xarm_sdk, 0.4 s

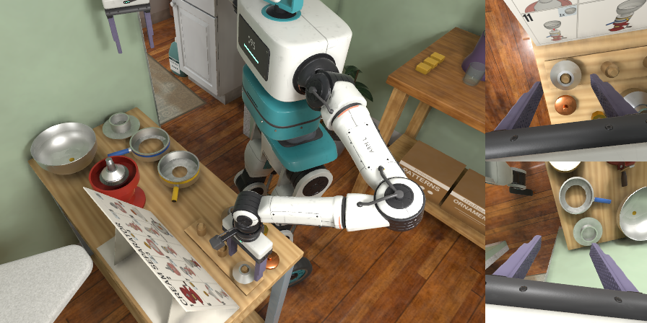R 420 -300 370, 0 0 -100, 100 -2 0, 90. L 313 393 86, -1 0 -100, 37 -93 0, 88. Base. Camera 512 805 1001, -27 -61 -74, -93 37 3
right.set_servo_cartesian([420.3, -299.5, 370.0, -179.9, 0.0, 89.0])
right.set_gripper_position(597)
left.set_servo_cartesian([313.5, 393.4, 86.0, -179.9, 0.4, 21.6])
left.set_gripper_position(584)
base.move(0.0, 0.0, 0.0)

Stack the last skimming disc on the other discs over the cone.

right.set_servo_cartesian([420.2, -299.6, 370.1, -179.9, 0.1, 89.2])
left.set_servo_cartesian([314.2, 393.5, 83.7, -179.9, 0.0, 21.6])
